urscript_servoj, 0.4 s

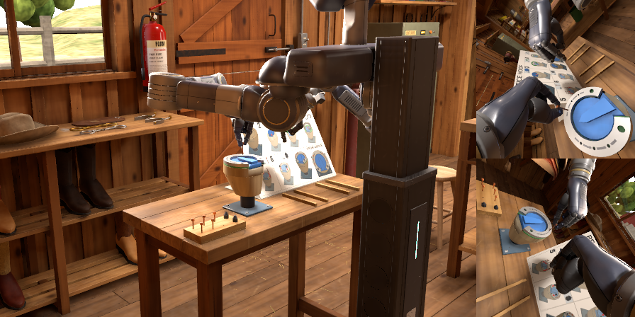R joints 65 54 -64 128 64 -87 -1, 405 -165 1012, 14 0 -99, 71 70 10, 0, tips 21 44 80, 18 48 125, 7 44 74, -10 40 66, -22 39 60. L joints 26 96 -94 87 115 -48 -41, 483 -41 1009, 13 -8 -99, 2 100 -8, 0, tips 15 -38 125, 16 -56 126, 6 -45 65, -10 -42 58, -22 -41 53. Torso joints 577. Base. Camera -748 1137 1394, 71 -66 -25, -69 -73 -1
servoj([1.1400, 0.9342, -1.1239, 2.2338, 1.1215, -1.5217, -0.0213]) # right
rq_move(255) # right
set_thumb([0.021, 0.044, 0.080]) # right
set_index([0.018, 0.048, 0.125]) # right
set_middle([0.007, 0.044, 0.074]) # right
set_ring([-0.010, 0.040, 0.066]) # right
set_little([-0.022, 0.039, 0.060]) # right
servoj([0.4542, 1.6684, -1.6357, 1.5140, 2.0105, -0.8412, -0.7186]) # left
rq_move(255) # left
set_thumb([0.015, -0.038, 0.125]) # left
set_index([0.016, -0.056, 0.126]) # left
set_middle([0.006, -0.045, 0.065]) # left
set_ring([-0.010, -0.042, 0.058]) # left
set_little([-0.022, -0.041, 0.053]) # left
set_torso([0.577])
set_base([0.000, 0.000, 0.0000])

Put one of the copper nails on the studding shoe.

set_little([-0.022, 0.039, 0.059]) # right
servoj([0.4515, 1.6471, -1.6485, 1.5122, 1.9937, -0.8281, -0.7238]) # left
set_thumb([0.016, -0.046, 0.122]) # left
set_index([0.017, -0.048, 0.123]) # left
set_middle([0.006, -0.045, 0.064]) # left
set_little([-0.021, -0.040, 0.053]) # left
set_base([0.000, 0.000, -0.0001])
